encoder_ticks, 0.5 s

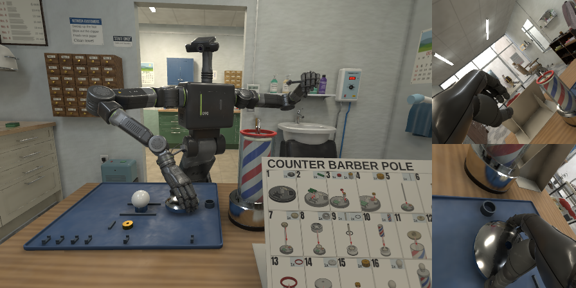R joints 87 70 -120 114 -140 29 -126, 423 -284 23, 0 4 -100, 94 35 1, 96, tips 16 -18 120, 21 113 120, 4 113 122, -13 109 121, -29 104 102. L joints 47 84 -23 113 134 -39 -41, 442 267 427, 48 -51 -71, -39 60 -69, 16, tips 15 -31 124, 21 -62 125, 4 -62 126, -12 -62 122, -28 -65 109. Torso joints 314. Base. Camera 1103 -502 397, -87 45 -22, 45 89 2
3037,2842,684,3341,455,2376,615,96,16,-18,120,21,113,120,4,113,122,-13,109,121,-29,104,102,2582,2998,1790,3328,3571,1600,1579,16,15,-31,124,21,-62,125,4,-62,126,-12,-62,122,-28,-65,109,314,0,0,2048

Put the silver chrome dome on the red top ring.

3186,2859,727,3449,568,2587,685,96,13,0,124,20,98,125,5,105,124,-12,103,122,-29,104,102,2582,2998,1790,3328,3571,1600,1579,16,15,-31,124,21,-63,126,4,-63,126,-12,-62,122,-28,-65,109,314,0,0,2048
